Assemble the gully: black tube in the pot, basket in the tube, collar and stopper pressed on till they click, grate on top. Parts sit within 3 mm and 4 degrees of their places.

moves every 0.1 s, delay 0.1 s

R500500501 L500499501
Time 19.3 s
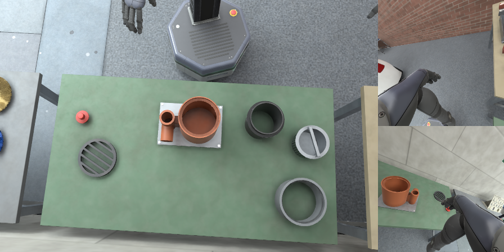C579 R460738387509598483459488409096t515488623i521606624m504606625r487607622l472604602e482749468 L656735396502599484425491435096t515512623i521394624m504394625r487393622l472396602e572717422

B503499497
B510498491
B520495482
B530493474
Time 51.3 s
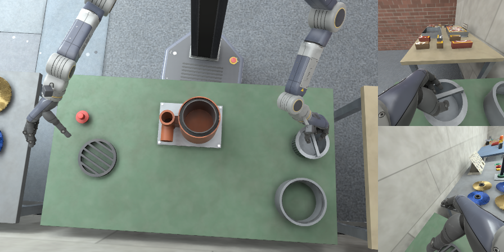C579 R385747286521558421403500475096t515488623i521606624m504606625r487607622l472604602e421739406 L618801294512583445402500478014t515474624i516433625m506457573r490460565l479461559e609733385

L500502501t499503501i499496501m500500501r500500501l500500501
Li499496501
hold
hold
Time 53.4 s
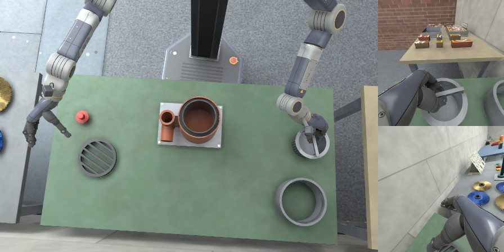C579 R385747285521558421403500475096t515488623i521606624m504606625r487607622l472604602e421739406 L618801294512583445402500478000t514465624i516443625m507457568r490460559l479460554e609733385

L500482502
L500487501t503487496m500500497r500499498l500499498
hold
hold
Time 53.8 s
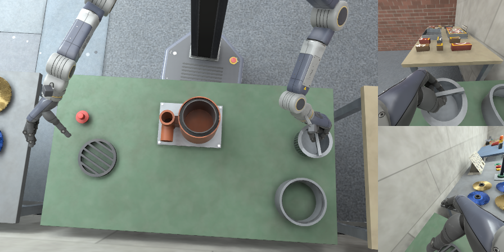C579 R385747286521558421403500475096t515488623i521606624m504606625r487607622l472604602e421739406 L618795294512583445402500478000t514465624i516443625m507456564r491459557l478459552e610733386

Lm500499499r499499499l500499499
hold
Rm500499500 L499498502
Ri498500500m500485500r500492501l500499501 Lt503487496r500498500
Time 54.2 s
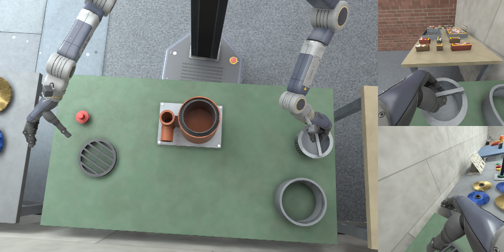C579 R385747285521558421403500475096t515488623i521606624m504606625r487607622l472604602e421739406 L618795294512583445402500478001t514465624i516443625m507455563r490458556l478458551e610732386

Ri496500500m500453485r500462496l502480507
Ri495500500m501446465r502438471l505448498
Rm502460454r502448450l507439471
Ri498500500m502484466r503476452l505461452
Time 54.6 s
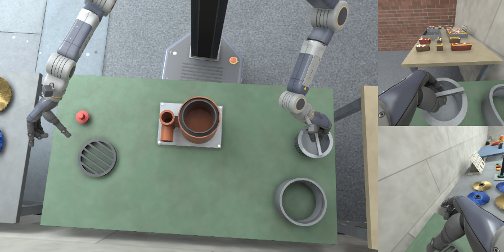C579 R385747286521558421403500475076t515488623i517605624m505553600r488551604l475563606e421739406 L618795294512583445402500478001t514465624i516443625m507455563r490457556l478458551e610733387

Rl502488465
Rm501499495l500500484
hold
Rt500508501i500492501m500500499r500500499l500501497 L497495502500502500500
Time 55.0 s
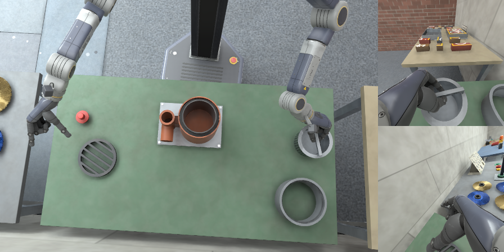C579 R385747286521558421403500475072t515488623i515606624m506544575r490540567l478538562e421739406 L618795294512583445402500478001t514465624i516443625m507455563r490457556l478458551e610733387

Rt500512501i500489501 L490488503500505500500e505495503
Rt500514501i500487501 L482482505500509500500e508494506
Rt500513500i500486500 L474478506500513500500e509495510
Rt500513500i500486500 L467477507500515500500e509494511
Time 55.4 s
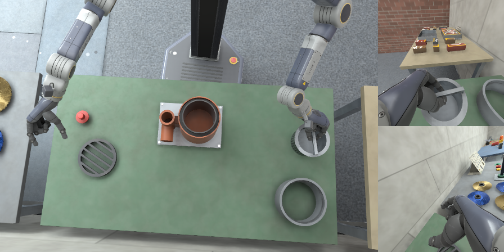C579 R385747285521558421403500475051t515501624i515592625m506544574r490540566l478539560e422739406 L612790295507583445401500488001t514465624i516443625m507455563r490457556l478458551e612731389

Rt500513500i500488500 L464476508500517500500e510492509
Rt500512500i500488500 L463476508500518500500e511490507
Rt500510500i500488500 L462476508499518500500e511490504
Rt500509500i500488500 L462476508499518500500e510489501
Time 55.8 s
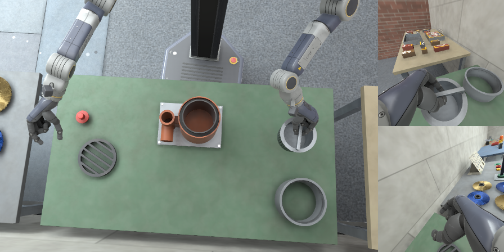C579 R385747286521558421403500475027t515517624i515575625m506544574r490540566l478539560e421739406 L596779298492583445401500514001t514465624i516443625m507455563r490457556l478458551e617728393

Rt500509500i500490500 L463476508500519501500e509489499
Rt500510500i500495500 L463476507500519501500e509489496
Rt500503499i500496499 L462477507500518500500t504487496e508489492
Rt502517495i503481494m500500498r500500498l501500498 L462477507500518500500e507489489
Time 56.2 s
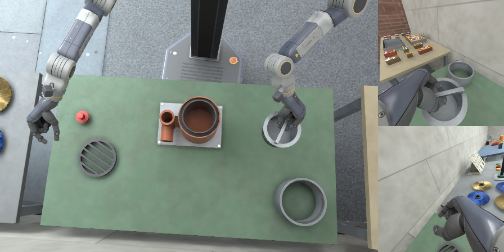C579 R385747286521558421403500475011t515528625i516564625m506544574r490540566l478539560e421739406 L578769301477583449409500542001t514465624i516443625m507455563r490457556l478458551e621723393

Rt500502499i500498499m499500500r499500500l501500500 L462476507500518501500e507489488
Rt501513496i502489496m500500498r500500499l500500499 L462476507500518501500e506490486
Rt499495502i498509503m500500501r500500501l500500501 L463476507500518500500e504490484
Rt500502500i500498500m500499500r500501500l500500499 L463476507500519500500e502490482
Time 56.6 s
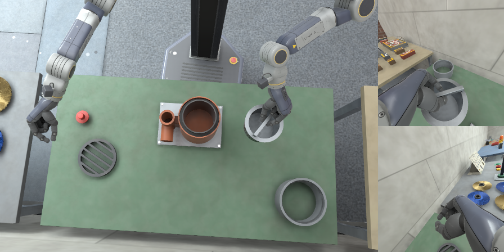C579 R385747285521558421403500475000t516539621i517553622m506544573r490540565l479539559e421739406 L561759304463583458424499565001t516465624i516443625m507455563r490457556l478458551e624718387

Rt499493503i498509503m500500501r500500501l500500501 L462477507500519501500e501490479
Rm500500501 L462482507500518501500e499492478
L462487507499518500500e497493478
L462492507499518500500e495494478
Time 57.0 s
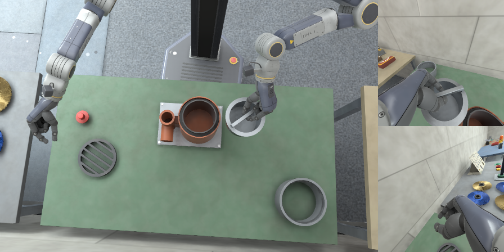C579 R385747286521558421403500475005t515532624i516561625m506544574r490540566l478539560e421739406 L543751307453583470445499584001t516465624i516443625m507455563r490457556l478458551e624714378

L463497507500518501500e494494478
L463499506500518501500e492494477
L462498506500518500500e490494474
L464498506500517500500e489494475
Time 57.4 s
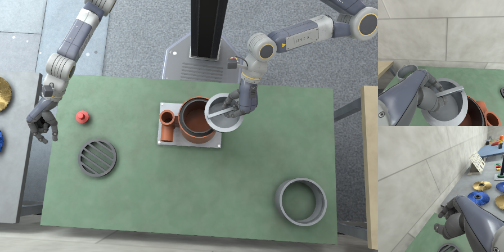C579 R385747286521558421403500475006t515531625i515562625m506544575r490540566l478539560e422739406 L526750310446583484471499596001t516465624i516443625m507455563r490457556l478458551e621712368

L466499506500516501500e489494477
L471501505499514501500e489494480
L477505505499511500500
L484508504500508500500
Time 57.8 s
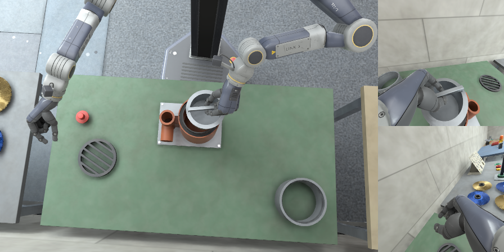C579 R385747285521558421403500475006t515531625i515562625m506544575r490540566l478539560e422739406 L511751312444583497493500600001t516465624i516443625m507455563r490457556l478458551e616709358

L491508503500505501500
L496505502500503501500
hold
hold
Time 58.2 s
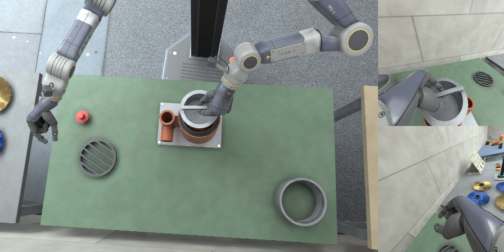C579 R385747286521558421403500475006t515531625i515562625m506544575r490540566l478539560e421739406 L507754313443582501501499600001t516465624i516443625m507455563r490457556l478458551e613710356

hold
L502499500499501500500
L503501499499502500500t501487495
L502507500
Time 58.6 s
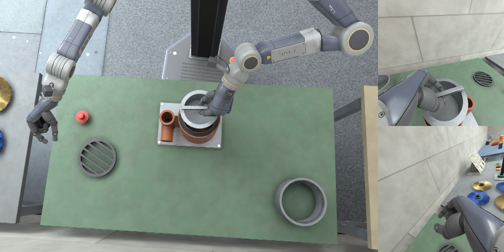C579 R385747286521558421403500475006t515531625i515562625m506544575r490540566l478539560e421739406 L507755313444583501502500600001t516465624i516443625m507455563r490457556l478458551e614710356

L501515501
L501523501e497511507
L501528501e496513508
L501529502e496514509
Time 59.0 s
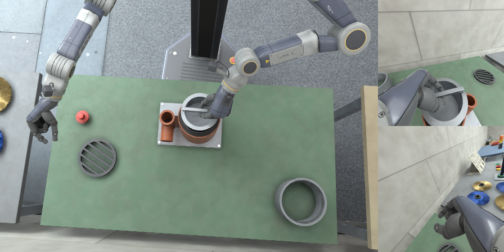C579 R385747286521558421403500475006t515531625i515562625m506544575r490540566l478539560e421739406 L507763313444583501503500600000t515465624i516443625m507455563r490457556l478458551e613713358

L501527502e495514508
L501521501
L501516501
L501511501
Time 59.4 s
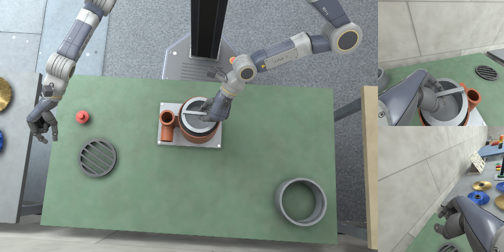C579 R385747286521558421403500475006t515531625i515562625m506544575r490540566l478539560e421739406 L507774313444583501502500600000t514465623i516443625m507455563r490457556l478458551e611719362

L501507501
hold
L501500501t503487496
hold
hold
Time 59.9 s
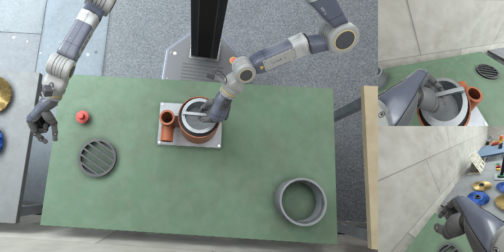C579 R385747286521558421403500475006t515531625i515562625m506544575r490540566l478539560e421739406 L507777313443582501502500600000t515465624i516443625m507455563r490457556l478458551e611721363

L501499501t502490497i501509496
L501497501t501497499i501503499
L501488501t500501500i500499500
L500477501t500502500i500498500
L500465502t500503500i499497500e505482487
L501456501t500508500i499492500m500500502r500501502l500501501e506476483
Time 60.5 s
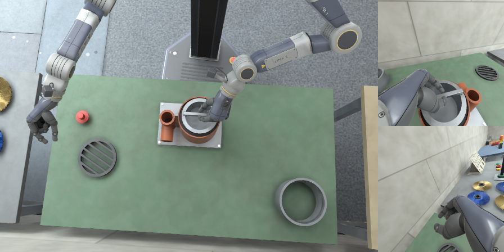C579 R385747285521558421403500475006t515531625i515562625m506544575r490540566l478539560e421739406 L507772313443582501502500600002t515466624i516442625m507455563r490457556l478458551e612719362

L500451501t500508500i499491500m500501505r500502506l501503503e506472481
L500448501m500501504r500501504l501502505e505470481
L500449501i500496500m499501507r500503504e504470483
L500453502r500502504l500500502e502472485
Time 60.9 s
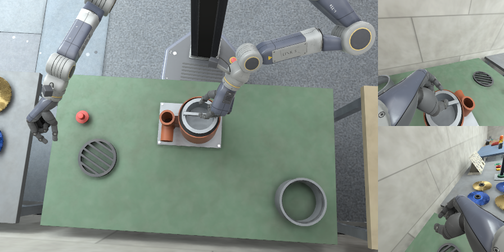C579 R385747286521558421403500475006t515531625i515562625m506544575r490540566l478539560e422739406 L507751313444583501502500600015t515474624i515432625m507456567r490458561l479461554e614707355

L500460502m500500505r500501504l500500503e501476488
L501468501r500500502e501480491
L501476500r500499502e499484493
L500484501t501501501l500500502e499489495
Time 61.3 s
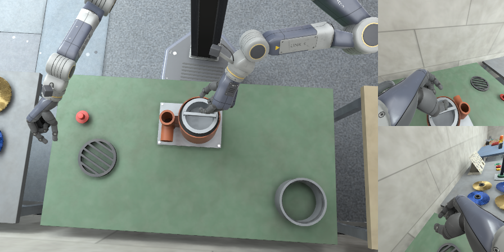C579 R385747286521558421403500475006t515531625i515562625m506544575r490540566l478539560e422739406 L507733313444583501502500600016t515475624i515430625m507457573r490460565l478461558e615696349

L500492501
hold
Ll501500500
hold
hold
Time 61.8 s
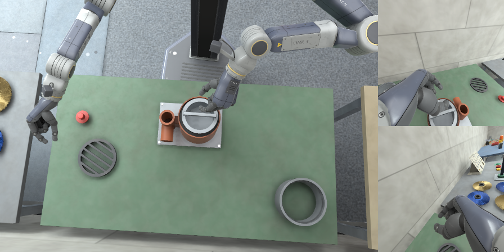C579 R385747286521558421403500475006t515531625i515562625m506544575r490540566l478539560e422739406 L507729313444583501502500600017t515476625i515430625m507457574r490459566l479461559e615693348

hold
R501501501 L501501501
R501505501e499506499 L501506501e500507500
R500511501e498513499 L501512501e500514499
R500517501e499519499 L500518501e499519499
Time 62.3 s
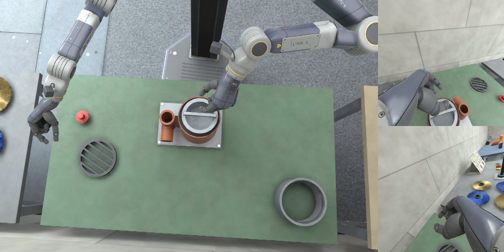C579 R385749286521558421403500475006t515531625i515562625m506544575r490540566l478539560e422740406 L507731313444583501502500600017t515476625i515430625m507457574r490459566l479461559e615695348

R500522501e501521499 L500522501e499522500
R501526501e502521500 L500525501e500525501
R501523501e501520500 L501523501e500523501
R501519501e499519499 L501520502e500520500
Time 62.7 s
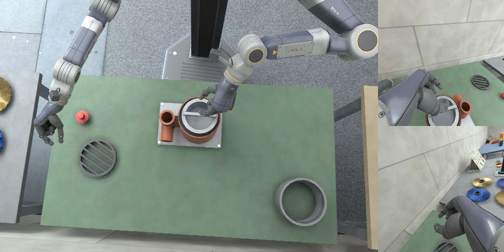C579 R385760285521558421403500475006t515531625i515562625m506544575r490540566l478539560e422749406 L507742313444583501502500600017t515476625i515430625m507457574r490459566l479461559e615705348

R501518501e499519499 L501519502e500519499
R500518501e499520499 L500519501e500519499
R500520501e500521499 L500520501e499521500
R501520501e500520499 L500520501e500521500
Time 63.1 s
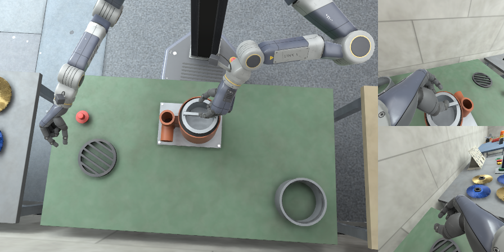C579 R385768286521558421403500475006t515531625i515562625m506544575r490540566l478539560e422758406 L507751313443582501502500600017t515476625i515430625m507457574r490459566l479461559e615714349

R501518501e499519499 L501518501e500519500
R501518501e499519499 L501519501e500519500
R500519502e499519499 L501519501e500520500
R500519501e499519499 L500519501e500519499
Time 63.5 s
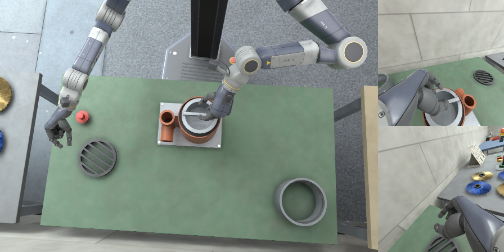C579 R385777285521558421403500475006t515531625i515562625m506544575r490540566l478539560e422767406 L507760313444583501502500600017t515476625i515430625m507457574r490459566l479461559e615723349

R501515501e498519499 L500516501e500517498
R501509501e497515498 L500510501e500512498
Re498507499
hold
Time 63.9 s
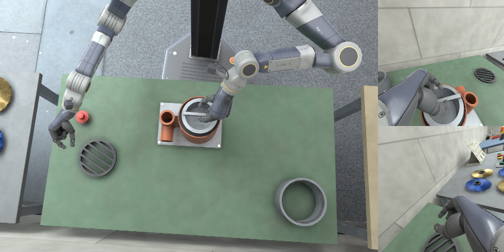C579 R385783286521558421403500475006t515531625i515562625m506544575r490540566l478539560e421775406 L507766313443582501502500600017t515476625i515430625m507457574r490459566l479461559e615730348

hold
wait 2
L501500501
Lt499504501i500494502m499500506r500501501
Lt499516502i500482502m499496523r500503513l501502506
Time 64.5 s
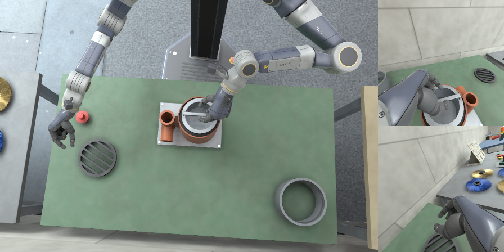C579 R385783286521558421403500475006t515531625i515562625m506544575r490540566l478539560e421775406 L507766313444583501502500600017t515476625i515430625m507457574r490459566l479461559e615730348

Lt500528500i503473500m497473543r497486543l500498528
Lt500530497i504475498m496450542r496452553l496473546
Li505482497m497443525r496438537l492439535
Lm501469507r499451511l491442513
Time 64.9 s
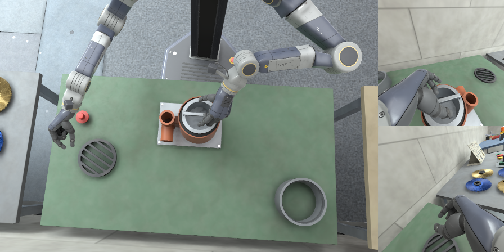C579 R385783286521558421403500475006t515531625i515562625m506544575r490540566l478539560e421775406 L507766313444583501502500600070t515502625i518403626m503432618r488445611l479458591e615730348

Lm502483500r501476499l497466497
Lr501490498l501489496
Ll502496498
Ll500496498
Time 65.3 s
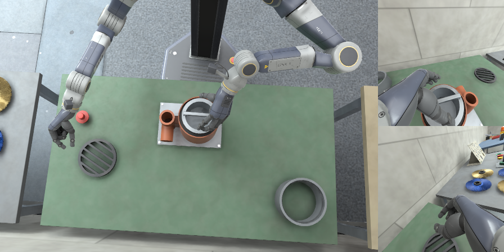C579 R385783286521558421403500475006t515531625i515562625m506544575r490540566l478539560e421775406 L507766313444583501502500600096t515511623i521394624m504395626r487395622l472399604e615730348

R500498501 L502499500500499500500t500490501i500504501m500505500r500505500l500501501
R500491502 L508496497499496501500t500483501i500512501m500512500r500512500l500507504
R501484503 L516494493499493502500t500485501i500513501m500512500r500512500l500508504
R501481503 L525496488499490503500t500493500i500511500m500512500r500512500l500508504e514503517
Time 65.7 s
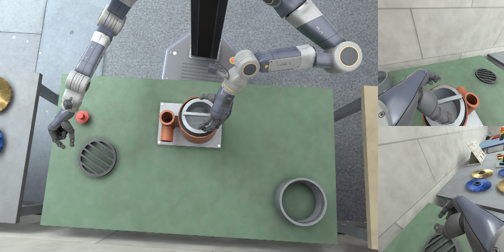C579 R385782286521558421403500475006t515531625i515562625m506544575r490540566l478539560e421775406 L509765312443582499500500600087t515502624i521401626m504399625r487400622l472400604e616730349

R501482503 L533500484499487504500t500498500i500501500m500502500r500505500e517507524
R501486502 L537504482499484504500t500492500i500501500m500501500r500505500l500505502e515512526
R501491501 L538506481499483505500t500497500i500503500m500504500r500504500e513515528
R501495501 L539508480498483505500l500503501e511516529
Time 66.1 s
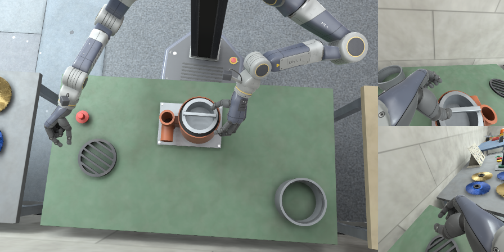C579 R385775287521558421403500475006t515531625i515562625m506544575r490540566l478539560e419774405 L522765305440579487480501598070t515493624i521409626m504408625r487410622l472409609e623734359

L539509480498483504500i500504500m500505500e508516526
L539510480499483504500t500497500i501500500m500500499e504517523
L539511479499483504500t501491500i500503500m500501500e502517522
L539511480499482504500t500498500i500501500m500501500e499517519
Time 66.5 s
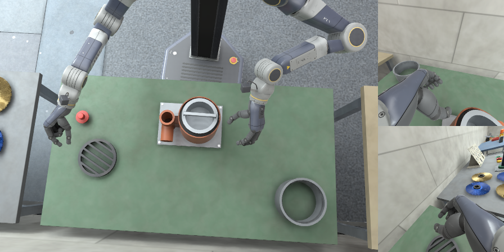C579 R385774287521558421403500475006t515531625i515562625m506544575r490540566l478539560e418774405 L539768294440574470455501590063t515491624i521413626m504413625r487414622l472412609e627741371

L538511480499482505500t500504500i500502500m500502500e497516515
L538512480498483505500e496516514
L538511479498483504500e494516511
L538511480499483504500t500501500e492515506
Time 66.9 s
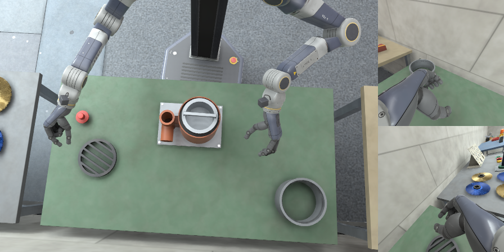C579 R385774287521558421403500475006t515531625i515562625m506544575r490540566l478539560e419774405 L557774284445569453433498575061t515491624i521415626m504414625r487414622l472412609e626748379

L538511480499483504500e492514503
L538511479498482504500e491513500
L538511479498482504500e490512497
L538511480498483504500e490511495
